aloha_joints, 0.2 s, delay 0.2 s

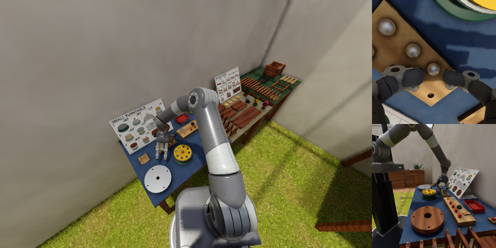R joints -5 60 31 92 -49 51 -132, 556 272 831, -10 2 -99, -98 19 10, 24, tips 0 -25 158, 30 124 157, 0 22 160, -30 125 156. Torso joints 837. Base. Camera 18 150 1703, 66 -6 -75, -9 -100 0
[-0.080, 1.050, 0.543, 1.601, -0.849, 0.884, -2.295, 0.16, 0.000, -0.025, 0.158, 0.030, 0.124, 0.157, 0.000, 0.022, 0.160, -0.030, 0.125, 0.156, 0.837, 0.000, 0.000, 0.000]

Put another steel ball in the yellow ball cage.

[-0.086, 1.072, 0.534, 1.592, -0.854, 0.867, -2.286, 0.08, 0.000, -0.021, 0.158, 0.030, 0.124, 0.157, 0.000, 0.014, 0.160, -0.030, 0.124, 0.157, 0.837, 0.000, 0.000, 0.000]
